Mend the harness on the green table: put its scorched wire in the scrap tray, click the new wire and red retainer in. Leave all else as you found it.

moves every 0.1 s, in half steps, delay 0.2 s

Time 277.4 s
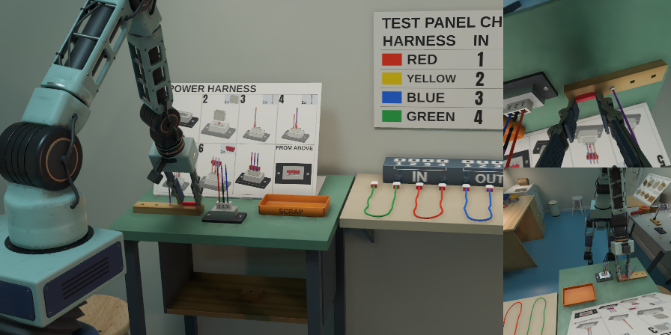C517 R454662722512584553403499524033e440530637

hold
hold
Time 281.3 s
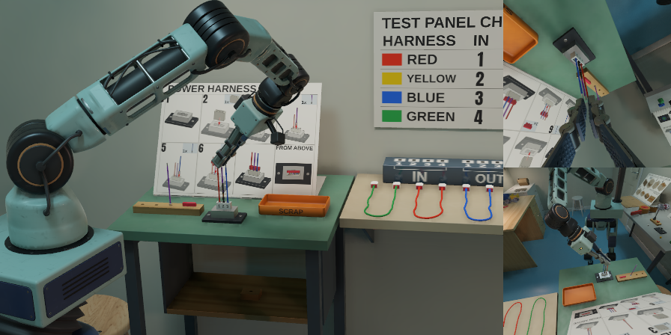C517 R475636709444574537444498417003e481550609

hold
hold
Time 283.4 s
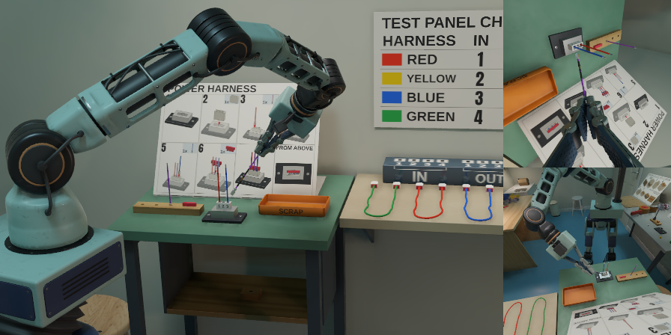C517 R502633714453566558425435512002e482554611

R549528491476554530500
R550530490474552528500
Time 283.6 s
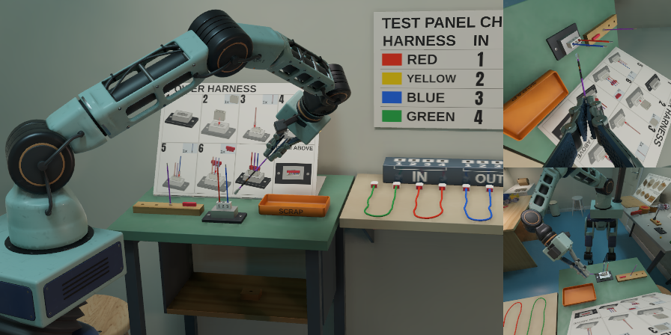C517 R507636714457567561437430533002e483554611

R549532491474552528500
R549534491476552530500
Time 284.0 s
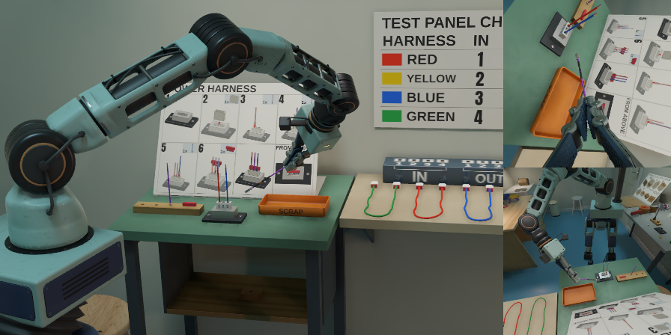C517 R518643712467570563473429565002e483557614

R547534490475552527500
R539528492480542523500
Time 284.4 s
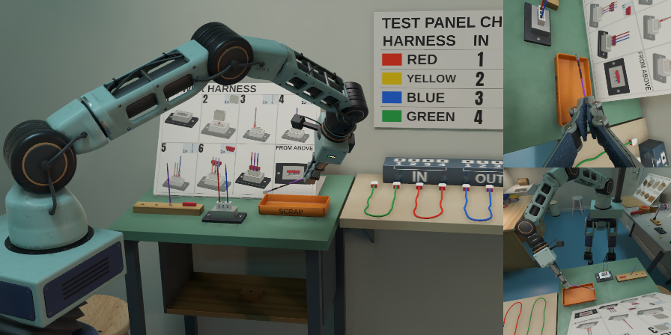C517 R528651709475575561514441579002e483561618

hold
hold
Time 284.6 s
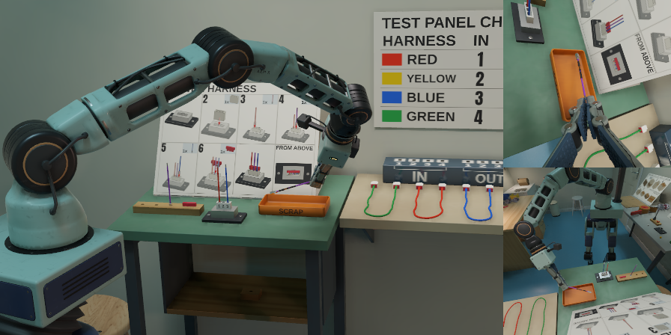C517 R530652709476576560522444580002e483562619

hold
hold
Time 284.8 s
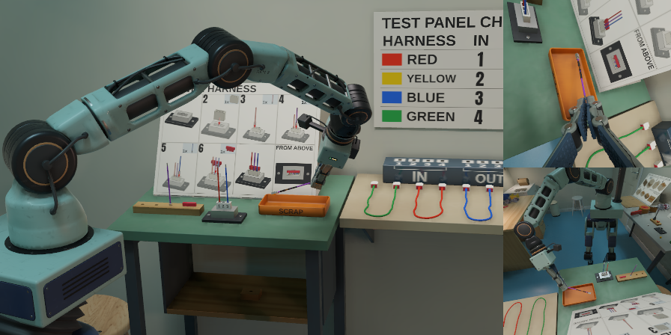C517 R530652709477577560523444580002e483562619

hold
R502508501
R505516503499498502500
R505524503
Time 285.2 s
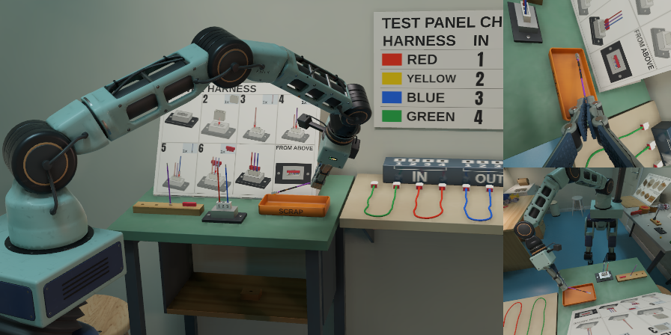C517 R530652709477577560522444580002e483562619

R502526501
R500522500
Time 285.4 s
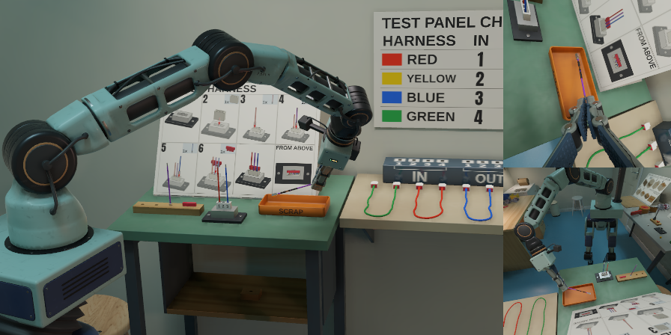C517 R531654710476577559522445580002e483565620

R500518500501500498514
R500510500500500500507
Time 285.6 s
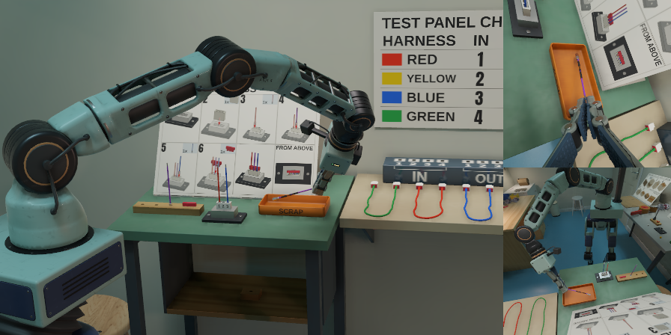C517 R531657710475577559522445580002e484567620

hold
hold
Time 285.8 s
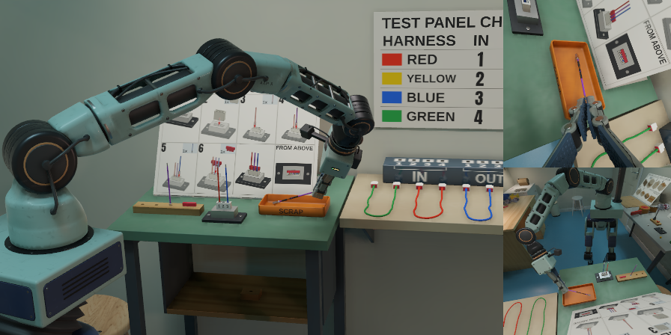C517 R531659710476577560522444580012e484568620

R500500500
hold
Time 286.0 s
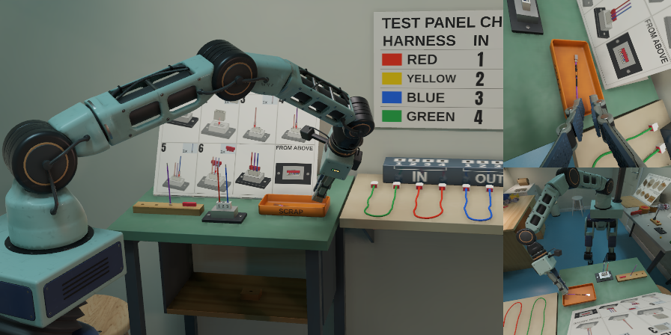C517 R531659710475577559522445580013e484568620

hold
R499470502506488494500
R495442504512476486500
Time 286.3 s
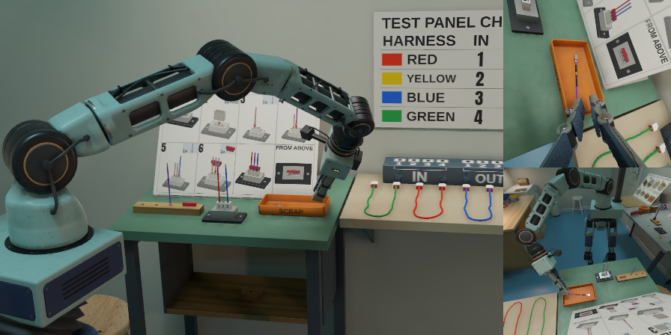C517 R531659710475577559522445580013e484568620

R480436506518462476500
R456448509523450472500
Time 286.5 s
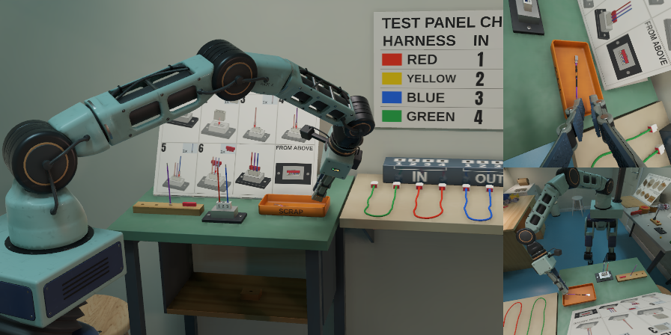C517 R531655710474576560515442580013e484565619

R439458513528442468500
R431462514530438465500
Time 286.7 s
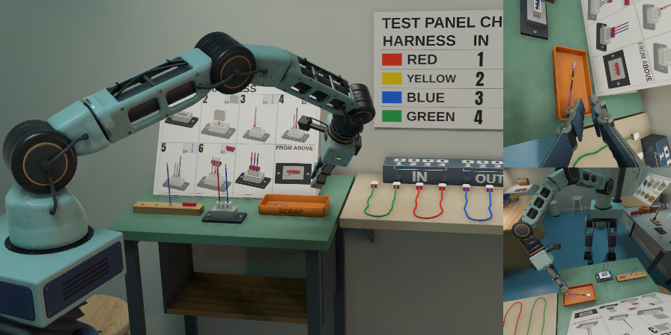C517 R528648711472574562497435576013e483561617

R424466514531436463500
R424468514530436465500
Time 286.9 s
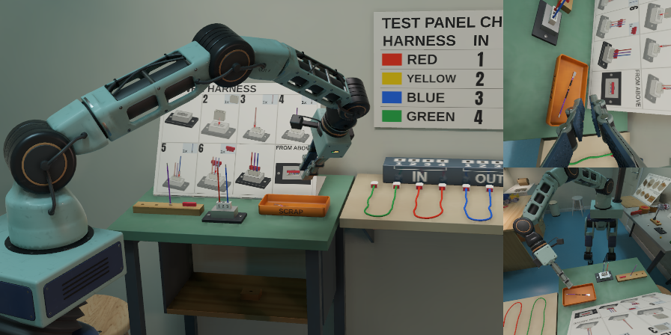C517 R520644712467570563472429565013e483558614

R424468514530434465500
R421466515530434465500
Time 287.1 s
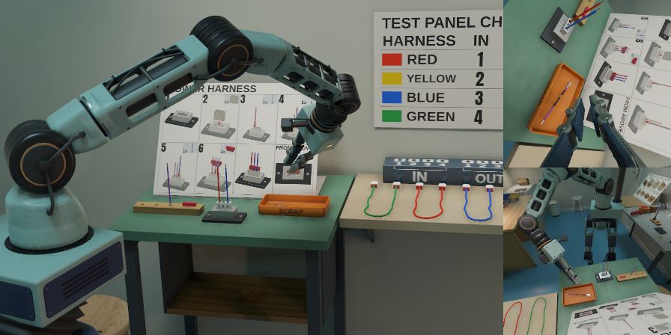C517 R512640714462568563449428547013e483555612

R416470514530436465500
R410474513531436463500
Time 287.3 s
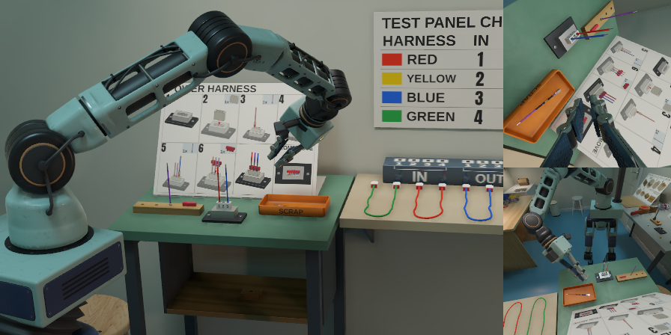C517 R504636715456566560430432523013e482553612

R402478515531436463500
R391484517529436464500
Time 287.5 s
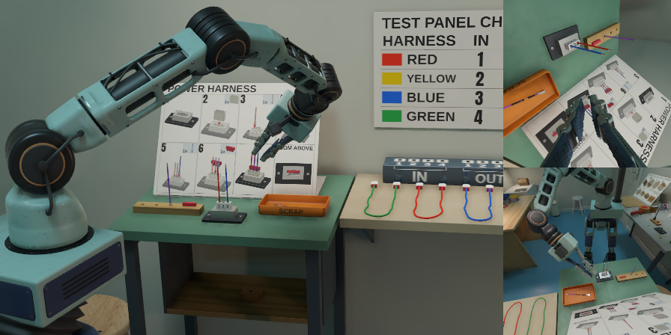C517 R494633717451566557419442497013e481551612

R383494519527438465500
R375502519528442468500
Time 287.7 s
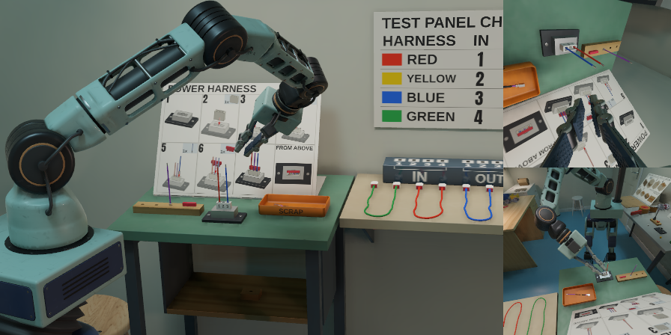C517 R483631718447567552415455471013e479548612

R372508516527444470500
R375510516524448470500
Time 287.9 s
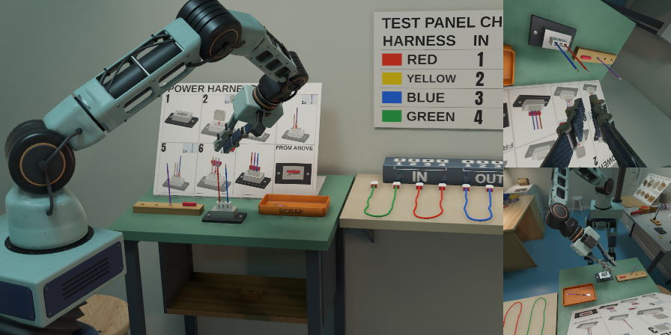C517 R470631720444568547420471448013e477546614

R397510514520458477500
R423508512514470483500
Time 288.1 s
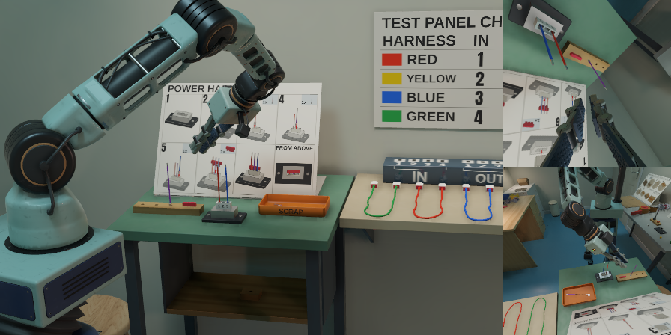C517 R456632722443570542430485430013e474544616

R461504505508484491500
hold
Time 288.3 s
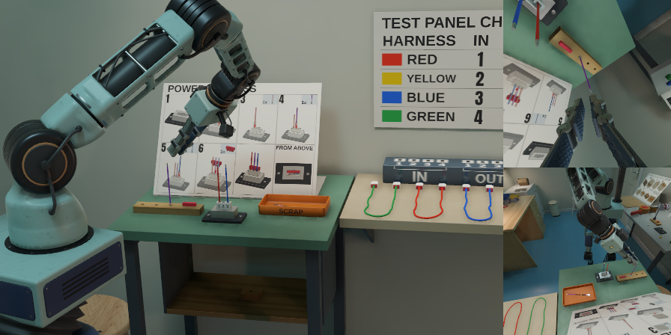C517 R445633724443572539441496420013e472543619

hold
hold
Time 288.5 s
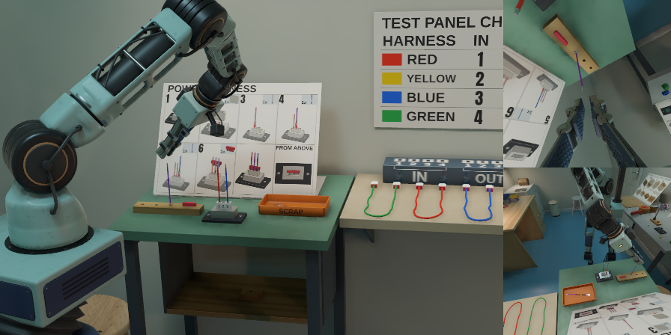C517 R442633724443573538444500417013e472543619

hold
hold
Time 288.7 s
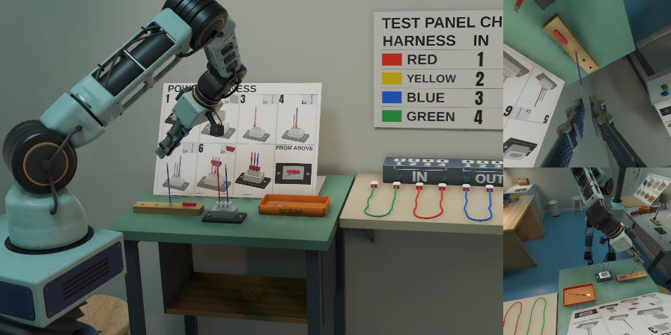C517 R442633724443573538444500417013e472543619

hold
R501502498
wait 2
